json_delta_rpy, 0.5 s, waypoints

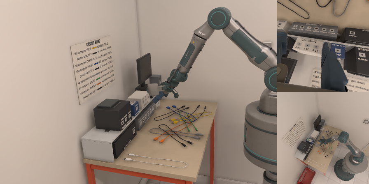R 703 4 1021, 68 -11 -72, 15 99 0, 90. Base. Camera 32 1401 1594, 47 -83 -31, -88 -47 -8

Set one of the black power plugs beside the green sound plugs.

{"arm": {"position": {"x": 0.0, "y": 0.0, "z": -33.5}, "rotation": {"roll": -0.1, "pitch": -1.0, "yaw": 0.0}}}
